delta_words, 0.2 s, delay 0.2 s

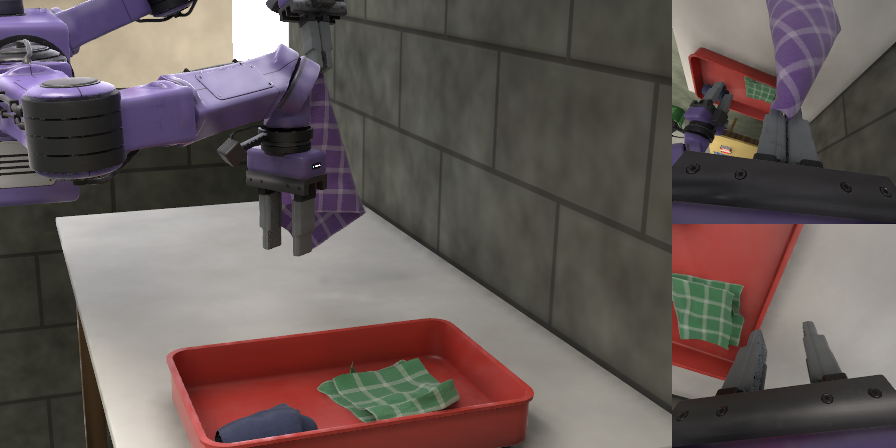R -62 368 1220, 0 100 0, -81 0 59, 40. L -24 169 1515, 14 90 -41, 86 9 49, 6. Base. Camera 550, 0 27 96, 100 -1 0

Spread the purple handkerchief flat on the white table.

R right 0 L right 0 close 3 B500500500
